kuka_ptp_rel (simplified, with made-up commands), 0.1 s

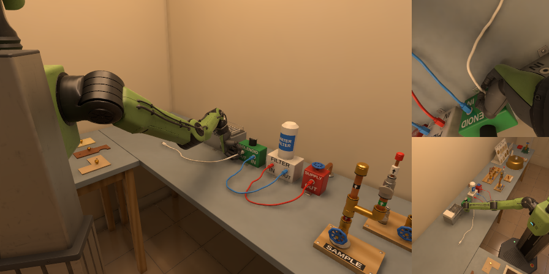R joints 37 42 46 -90 -77, 403 -656 46, -54 -76 -36, 32 22 -92, 0, tips 19 41 103, 19 56 105, 7 44 63, -10 43 56. Torso joints 662. Base. Camera -532 -312 567, 90 -17 -40, -18 -98 0

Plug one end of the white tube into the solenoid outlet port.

PTP_REL {A1 -0.98, A2 -0.06, A3 1.62, A4 -0.95, A5 0.73}
